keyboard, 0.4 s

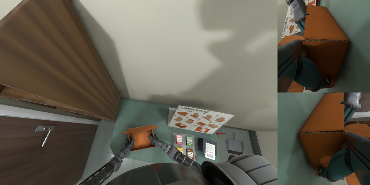R 137 963 -51, -12 65 75, -99 -9 -8, 6, tips 16 43 123, 21 63 124, 4 65 124, -13 67 122. L -86 960 -89, -6 62 78, -97 13 -18, 6, tips 15 -37 124, 21 -57 124, 4 -58 125, -13 -61 122. Base. Head -12 69. Camera 1810, 0 93 36, 100 0 0

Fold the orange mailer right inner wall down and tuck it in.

R> a2 r8 w1 k1 q2 j1 z11 thumb 0 -15 4 index 0 8 0 middle 0 7 0 ring 0 8 1 L> r2 w1 k1 e2 l1 z10 thumb 0 16 4 index 0 -9 1 middle 0 -12 2 ring 0 -7 0
